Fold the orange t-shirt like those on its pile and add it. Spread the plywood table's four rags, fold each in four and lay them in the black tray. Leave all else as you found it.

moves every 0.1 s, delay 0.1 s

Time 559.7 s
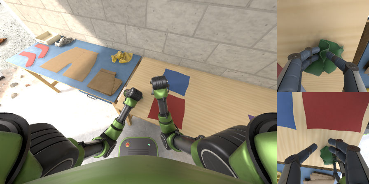C558 R533654350500600509478509403029t500477646i512522647m488522647e550654263 L486683347508598520417496556014t500515644i512485646m488484645e452655256 E500558

Lt500504502i500499501m500498501
Lt500495499i500505499m500504499
Lt500504502i500497501m500499501
Lt500500501i500500501
Lt500504502i500496502
Lt500499500i500501500m500500501
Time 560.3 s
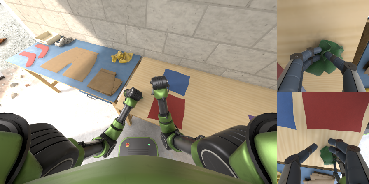C558 R533654350500600509478509403029t500477646i512522647m488522647e550654263 L486683347508598520417496556011t500514645i512486646m488486646e452655256 E500558

Lt500491496i500507497m500506498
Lt500497500i500504500m500504500
Lt500498500i500502500m500502500
Lt500492497i500507498m500507498
Lt500481490i500515493m500515493
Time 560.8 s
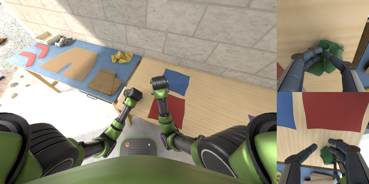C558 R533654350500600509478509403029t500477646i512522647m488522647e550654263 L486683347508598520417496556004t500510644i512490646m488489646e452655256 E500558

Lt500480489i500517492m500516492
Lm500514494
hold
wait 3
R503499501500500501500t500499500i500501500m500501500 L499491500500501501500
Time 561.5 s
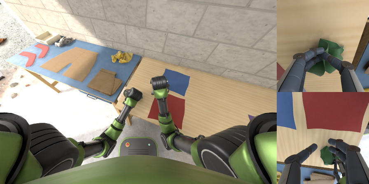C558 R533654350500600509478509403029t500477646i512522647m488522647e550654263 L486683347508598520417496556000t500504641i512495644m488494644e452655256 E500558

R506498503501499503500t500498500i500502500m500502500 L498481501501504502500
R510496507501498504500 L496466503502506504500
R513494509501498506500m500502500 L494455505502508505500
R513492512501498506500i500501500 L493448507503509505500
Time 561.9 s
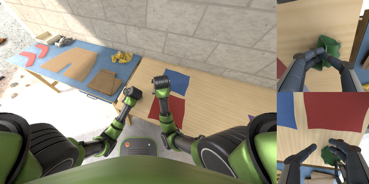C558 R535654351497600509479509403032t500475646i512524647m488524647e551654263 L485676348507598520420493559000t500504641i512495644m488494644e453655257 E500558

R513491513502498507500t500499500i500501500 L492445509503510505500
R512489514502498507500m500501500 L491445511503512505500
R511487515502499508500t500499500i500501500m500501500 L491445515502514505500
R510485515502499509500 L491446518502515505500
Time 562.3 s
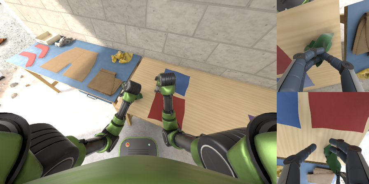C558 R539651356489599511481509402034t500474646i512525647m488525647e552653267 L482660351504597523428487568000t500504641i512495644m488494644e456654262 E500558

R509484515501499509500t500499500i500501500m500501500 L491447521502516505500
R509483515501499508500 L491448523503515504500
R508482515501499508500t500499500i500501500m500501500 L492449524503515504500i500513494
R508483514502499508500 L492449525503514504500
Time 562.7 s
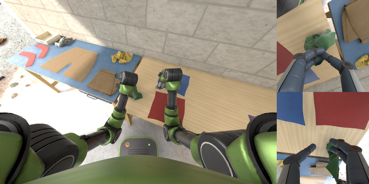C558 R542646361480597512481508402036t500473646i512526647m488526647e554651272 L480643358503597524441482579000t500503641i512496644m488494644e459651272 E500558

R507483514502499509500t500499500i500501500m500501500 L492448525503515505500
R506484514502498510500 L492448524503515505500t500485492m500513494
R504485515502498511500t500499500i500501500m500501500 L492448524504516506500
R502486515501498512500 L492448524505516506500
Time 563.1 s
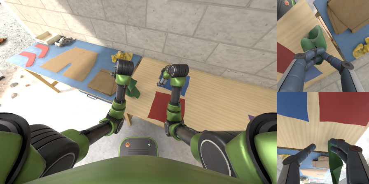C558 R544641365470595513482508402037t500472646i512526647m488526647e556650278 L478627366502596526455478586000t500503641i512496644m488494644e463645284 E500558

R499486516501498512500t500499500i500501500m500501500 L493448524505516507500t500484491i500513493
R497486516501498513500 L493449525505516507500
R495486517502498512500 L493450524505516506500
R494489514502498511500 L494456521505515505500
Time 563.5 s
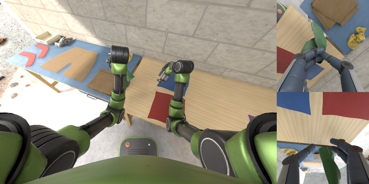C558 R543637371458590513483506402039t500471646i512527647m488527647e559647283 L476611374500595531473471592000t500503641i512496644m488494644e465638297 E500558

R494491511502498509500 L495465516504512504500
R495494506 L496477510
R497496503
L499495501
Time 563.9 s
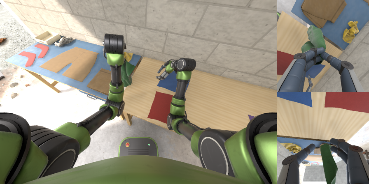C558 R542634374449585514484507401039t500471646i512527647m488527647e560646285 L474601379500594534485466593000t500503641i512496644m488494644e465631305 E500558

hold
hold
hold
L499499499500501500500
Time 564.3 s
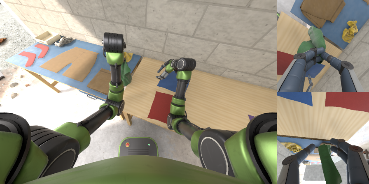C558 R541634375449585514484507401039t500471646i512527647m488527647e560646286 L474600380500594534486466593000t500503641i512496644m488494644e465630306 E500558

R499499498
hold
hold
R499499498
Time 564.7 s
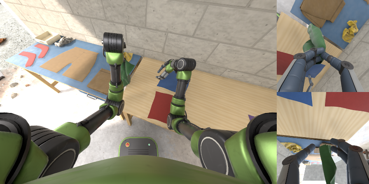C558 R541634375449585514484507401039t500471646i512527647m488527647e560646286 L474600380501594534487466593000t500503641i512496644m488494644e464630306 E500558

hold
hold
hold
hold
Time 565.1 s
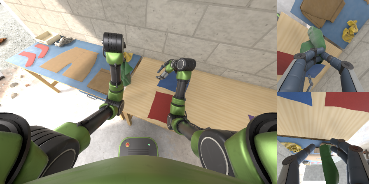C558 R541634374449585514484507401039t500471646i512527647m488527647e560646286 L474600380501594534487466593000t500503641i512496644m488494644e464630306 E500558

hold
hold
hold
hold
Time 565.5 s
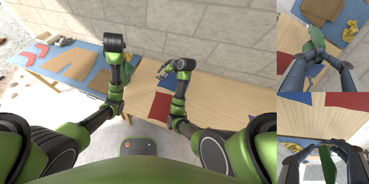C558 R541634374449585514484507401039t500471646i512527647m488527647e560646286 L474600380501594534487466593000t500503641i512496644m488494644e464630306 E500558

hold
hold
hold
hold
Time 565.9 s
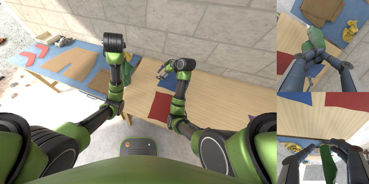C558 R541634374449585514484507401039t500471646i512527647m488527647e560646286 L474600380501594534487466593000t500503641i512496644m488494644e464630306 E500558

hold
B500497499
B499491496
B498483493
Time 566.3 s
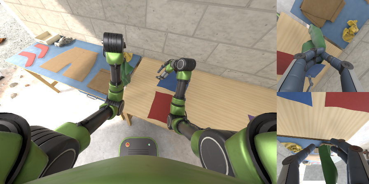C558 R542634374449585514484507401039t500471646i512527647m488527647e560646286 L474600380501594534487466593000t500503641i512496644m488494644e465630306 E500558

L504499498 B497475489
B496467486
B495459482
B494453480
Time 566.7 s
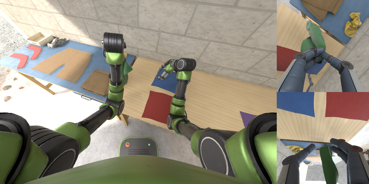C558 R542634374449585514484507401039t500471646i512527647m488527647e559646286 L475600379501594534487466593000t500503641i512496644m488494644e463630306 E500558

B493448477
B492443475
B491439473
B491436472
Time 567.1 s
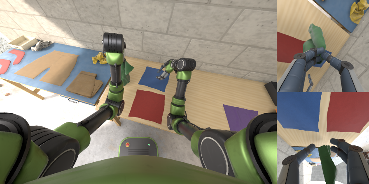C558 R542634374449585514484507401039t500471646i512527647m488527647e561646285 L474600379501594534487466593000t500503641i512496644m488494644e465630306 E500558

B490433471
B490431470
B490431470
B491433470
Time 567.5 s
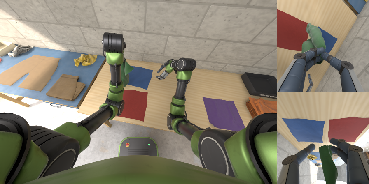C558 R541634374449585514484507401039t500471646i512527647m488527647e560646285 L474600379501594534487466593000t500503641i512496644m488494644e464630306 E500558

B491434471
B491437472
B491440474
R498499499500500500500 B492445476
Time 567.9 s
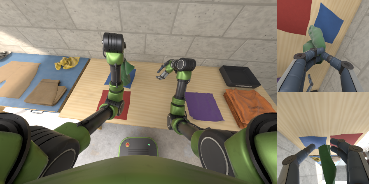C558 R541634374449585514484507401039t500471646i512527647m488527647e556646286 L474600379500594534487466593000t500503641i512496644m488494644e460630306 E500558

B494450478
R498499499 B495456480
B495463483
B496470487
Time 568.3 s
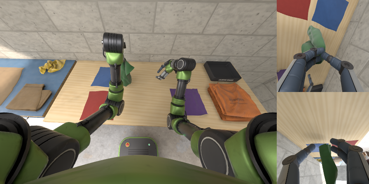C558 R541634374449585514484506401039t500471646i512527647m488527647e559646285 L474600380500594534487466593000t500503641i512496644m488494644e463630306 E500558

B497478491
Li500514493 B498486494
hold
hold
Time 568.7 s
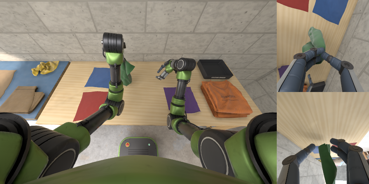C558 R541634374449585514484507401039t500471646i512527647m488527647e559646286 L473600380500594534487466593000t500503641i512496644m488494644e463630306 E500558

hold
hold
hold
hold
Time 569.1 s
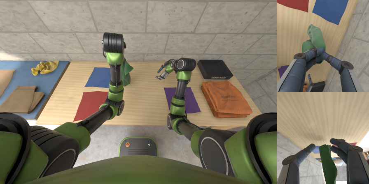C558 R542634374449585514484507401039t500471646i512527647m488527647e561646285 L474600380501594534487466593000t500503641i512496644m488494644e465630306 E500558

hold
R499499499
hold
hold
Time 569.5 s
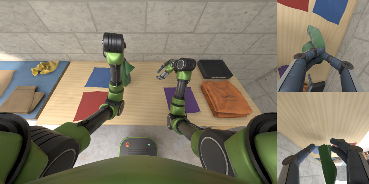C558 R541634374449585514484507401039t500471646i512527647m488527647e560646286 L474600380501594534487466593000t500503641i512496644m488494644e464630306 E500558

hold
hold
hold
hold
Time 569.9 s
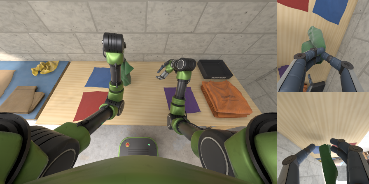C558 R541634374449585514484507401039t500471646i512527647m488527647e560646286 L474600380501594534487466593000t500503641i512496644m488494644e465630306 E500558

hold
hold
hold
hold
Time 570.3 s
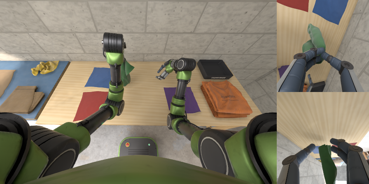C558 R541634374449585514484507401039t500471646i512527647m488527647e560646286 L474600380501594534487466593000t500503641i512496644m488494644e465630306 E500558

hold
hold
hold
hold
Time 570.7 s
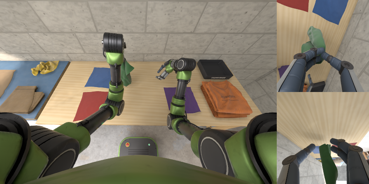C558 R541634374449585514484507401039t500471646i512527647m488527647e560646286 L474600380501594534487466593000t500503641i512496644m488494644e465630306 E500558

hold
hold
hold
hold
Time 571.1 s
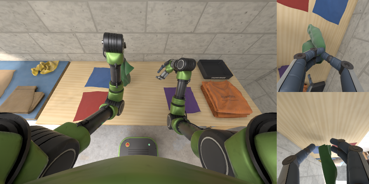C558 R541634374449585514484507401039t500471646i512527647m488527647e560646286 L474600380501594534487466593000t500503641i512496644m488494644e465630306 E500558

hold
hold
hold
hold
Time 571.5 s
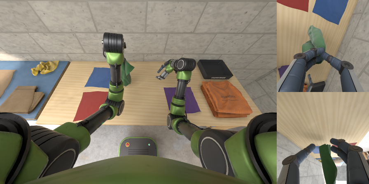C558 R541634374449585514484507401039t500471646i512527647m488527647e560646286 L474600380501594534487466593000t500503641i512496644m488494644e465630306 E500558

hold
hold
hold
R494494499499499501500
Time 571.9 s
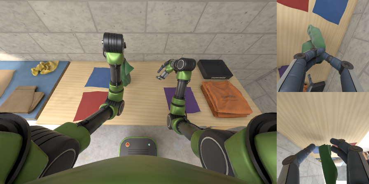C558 R541634374449585514484507401039t500471646i512527647m488527647e560646286 L474600380501594534487466593000t500503641i512496644m488494644e465630306 E500558

R488487499498499503500
R480477499497498505500
R473470499496497507500
R468466500495496508500
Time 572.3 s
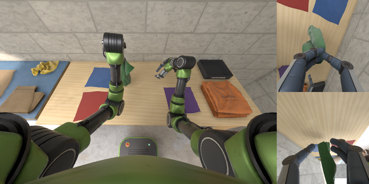C558 R536629374445583511486503401039t500471646i512527647m488527647e559644290 L474600380501594534487466593000t500503641i512496644m488494644e465630306 E500558

R466464500494495509500
R465463499493495510500
R465463499493495511500t500501500i500499500m500499500
R463464498493495512500
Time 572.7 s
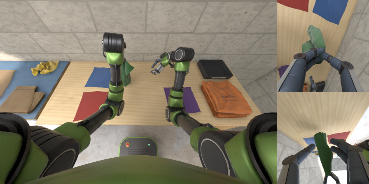C558 R525617374436577502491495401039t500471646i512527647m488527647e558638299 L474600380501594534487466593000t500503641i512496644m488494644e465630306 E500558

R462466498492494512500
R461467498491494513500
R461470498490493514500t500501500i500499500m500499500
R461476498490493515500
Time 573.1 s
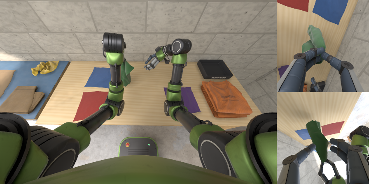C558 R515608374428569493498487401038t500472646i512526647m488527647e555634304 L474600379501594534487466593000t500503641i512496644m488494644e465630306 E500558

R461484498491494515500m500499500
R458493496494496511500t500505499i500496499m500496499
R456500493t500501500i500499500m500499500
R457512491t500505499i500496499m500496499
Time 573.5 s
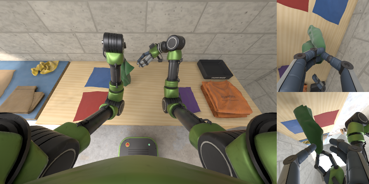C558 R500603373419556482507478403032t500475645i512524646m488524646e551631307 L474600379501594534487466593000t500503641i512496644m488494644e465630306 E500558

R462522489t500501500i500498500m500498500
R472527490t500504499i500497499m500497499
R483526492500500500500t500499500i500501500m500501500
R492518495t500499500i500500501m500500501
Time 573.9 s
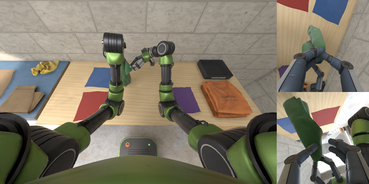C558 R491609371419556481507478403027t500478645i512522646m488522646e547634303 L474600379501594534487466593000t500503641i512496644m488494644e465630306 E500558

Ri500501501m500501501
hold
hold
hold
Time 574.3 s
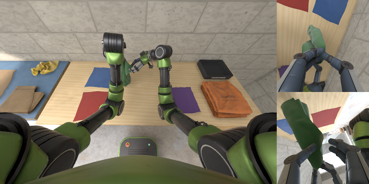C558 R489613370419556481507477403030t500476645i512523647m488523647e546636300 L474600379501594534487466593000t500503641i512496644m488494644e465630306 E500558

hold
hold
hold
hold
hold
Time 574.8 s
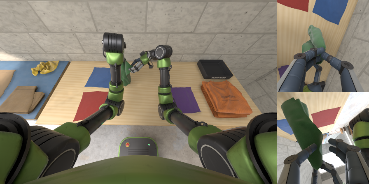C558 R489613370419556481507477403030t500476645i512523647m488523647e546636300 L474600379501594534487466593000t500503641i512496644m488494644e465630306 E500558

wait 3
Ri500498500m500498500
Rt500501500i500497499m500497499
Rt500508498i500492498m500492498
Rt500502500i500497499m500497499
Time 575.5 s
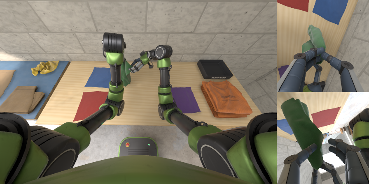C558 R489613370419556481507477403028t500476645i512522647m488522647e546636300 L474600379501594534487466593000t500503641i512496644m488494644e465630306 E500558

Rt500508498i500493498m500493498
Rt500499501i500501501m500501501
Rt500505498i500496499m500496499
Rt500497501i500503501m500503501
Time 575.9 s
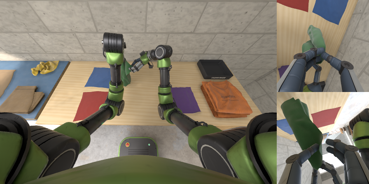C558 R489613370419556481507477403016t500483644i512516645m488516645e546636300 L474600379501594534487466593000t500503641i512496644m488494644e465630306 E500558

Rt500497501i500501501m500501501
Rt500498502i500501501m500501501
Rt500508498i500494498m500494498
Rt500502499i500498499m500498499
Rt500510496i500492497m500492497
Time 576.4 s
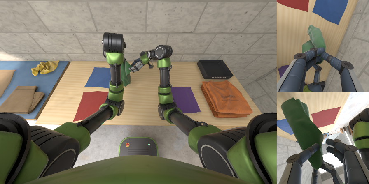C558 R489613370419556481507477403013t500484644i512515645m488515645e546636300 L474600379501594534487466593000t500503641i512496644m488494644e465630306 E500558

Rt500500502i500500502m500500502
Rt500503500i500499500m500499500
Rt500510497i500493498m500493498
Rt500501500i500498500m500498500
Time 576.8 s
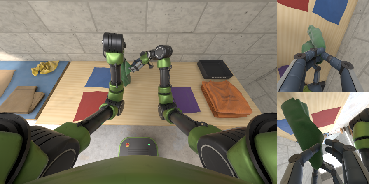C558 R489613370419556481507477403008t500487644i512512645m488512645e546636300 L474600379501594534487466593000t500503641i512496644m488494644e465630306 E500558

Rt500504499i500495499m500495499
Rt500496502i500503501m500503501
Rt500504499i500497499m500497499
Rt500508497i500494498m500494498
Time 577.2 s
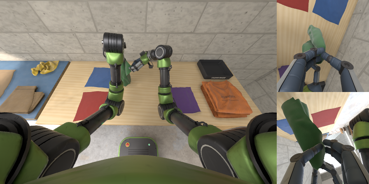C558 R489613370419556481507477403001t500491643i512509645m488509645e546636300 L474600379501594534487466593000t500503641i512496644m488494644e465630306 E500558

Rt500515492i500488495m500488495
Rt500514493i500489495m500489495
Rt500515491i500487494m500488494
Rt500515491i500487494
Rm500488494
Ri500487494
Rt500515492
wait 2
R503497501502501499500
R506493503505502497500
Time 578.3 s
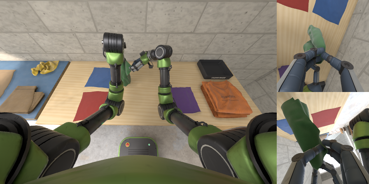C558 R489613370419556481507477403000t500496641i512506644m488505643e546636300 L474600379501594534487466593000t500503641i512496644m488494644e465630306 E500558

R509488506510504495500
R511484508513506492500
R512482509515507491500
R512480510515508490500
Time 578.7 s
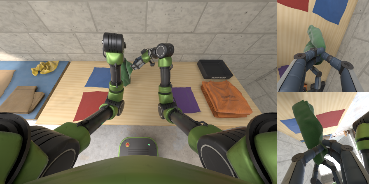C558 R492610373422562491501487401000t500496641i512506644m488505643e546636301 L474600379501594534487466593000t500503641i512496644m488494644e465630306 E500558

R511479510515508489500
R510478511515508489500
R508480510513507490500
R506483508510506492500
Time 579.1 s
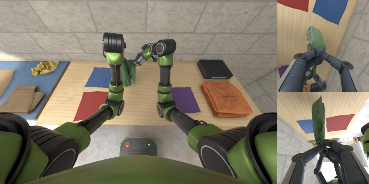C558 R496604377430571508492504400000t500496641i512506644m488505643e544634303 L474600379501594534487466593000t500503641i512496644m488494644e465630306 E500558

hold
R501494502503502497500
R500497500
hold
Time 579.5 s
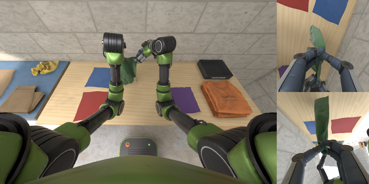C558 R497601379434574516489511401000t500496641i512506644m488505643e543632305 L474600379501594534487466593000t500503641i512496644m488494644e465630306 E500558

hold
hold
hold
hold
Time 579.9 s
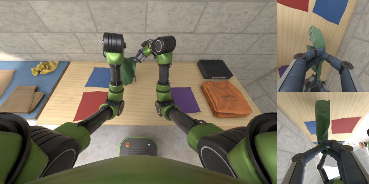C558 R497601379434574516489511401000t500496641i512506644m488505643e542632305 L474600379501594534487466593000t500503641i512496644m488494644e465630306 E500558

hold
hold
hold
hold
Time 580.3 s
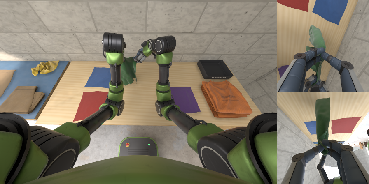C558 R497601379434574516489511401000t500496641i512506644m488505643e542632305 L474600379501594534487466593000t500503641i512496644m488494644e465630306 E500558

hold
hold
hold
hold
